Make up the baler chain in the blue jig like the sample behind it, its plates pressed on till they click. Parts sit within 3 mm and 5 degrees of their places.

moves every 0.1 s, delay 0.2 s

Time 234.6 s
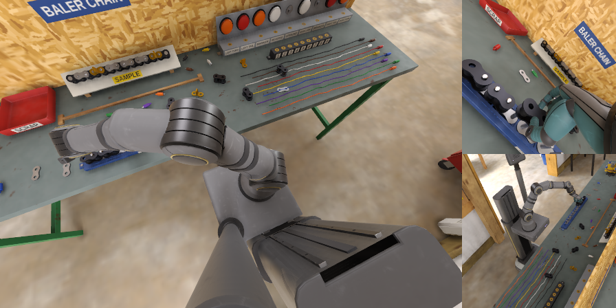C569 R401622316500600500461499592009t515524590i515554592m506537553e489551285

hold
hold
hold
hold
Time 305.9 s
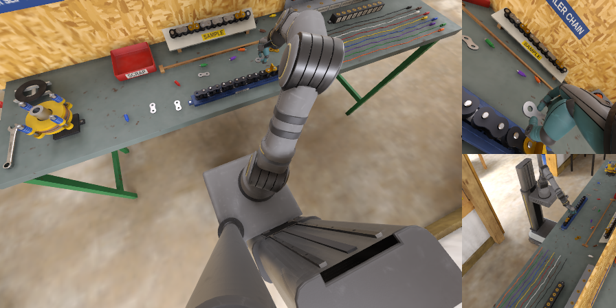C569 R535621407496600498471500596008t516524592i515551592m505538553e537548310

R499519494
R500512498499498501500
Rt500510495i501492496
hold
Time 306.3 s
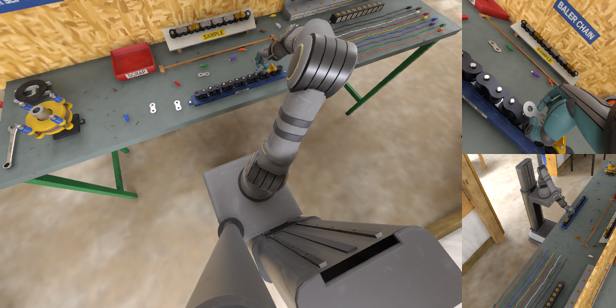C569 R534627402492600497463500593008t516524592i515551592m505538553e539548310

hold
hold
R499499502498497499500
R499499503496494498500
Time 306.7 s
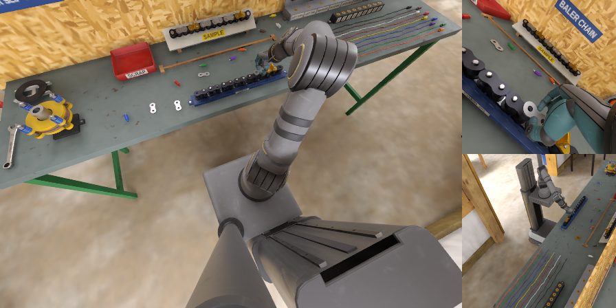C569 R534629402491600496462500593008t516524592i515551592m505538553e540549311

R499499503494493498500
R500500503494494498500
hold
R500500501498498499500
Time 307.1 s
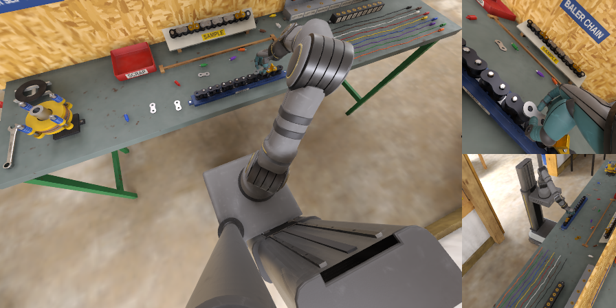C569 R534629402493599492457505590008t516524592i515551592m505538553e540550312

hold
hold
hold
hold
hold
